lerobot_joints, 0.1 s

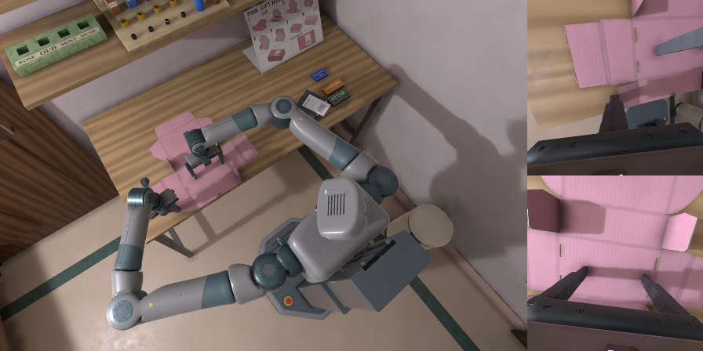R joints 94 -7 -95 70 -84 86 -99, 599 170 15, 0 0 -100, -7 -100 0, 127. L joints 85 70 -81 112 -80 87 -142, 515 378 32, -1 -23 -97, -6 -97 23, 0. Torso joints 531. Base. Camera 41 302 1205, 30 -24 -92, -61 -79 1
{"right_j1.pos": 94.2, "right_j2.pos": -7.3, "right_j3.pos": -95.3, "right_j4.pos": 70.2, "right_j5.pos": -84.3, "right_j6.pos": 85.8, "right_j7.pos": -98.7, "right_grip.pos": 99, "left_j1.pos": 85.0, "left_j2.pos": 70.4, "left_j3.pos": -80.8, "left_j4.pos": 112.0, "left_j5.pos": -79.7, "left_j6.pos": 86.5, "left_j7.pos": -141.8, "left_grip.pos": 0, "t1.pos": 531.5, "forward.pos": 0.0, "left.pos": 0.0, "turn_left.pos": 0.0}

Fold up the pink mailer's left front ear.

{"right_j1.pos": 93.2, "right_j2.pos": -7.3, "right_j3.pos": -96.0, "right_j4.pos": 70.1, "right_j5.pos": -85.0, "right_j6.pos": 84.9, "right_j7.pos": -98.7, "right_grip.pos": 100, "left_j1.pos": 83.2, "left_j2.pos": 71.6, "left_j3.pos": -78.6, "left_j4.pos": 109.8, "left_j5.pos": -71.4, "left_j6.pos": 82.3, "left_j7.pos": -145.9, "left_grip.pos": 0, "t1.pos": 530.3, "forward.pos": 0.0, "left.pos": -0.1, "turn_left.pos": 0.0}
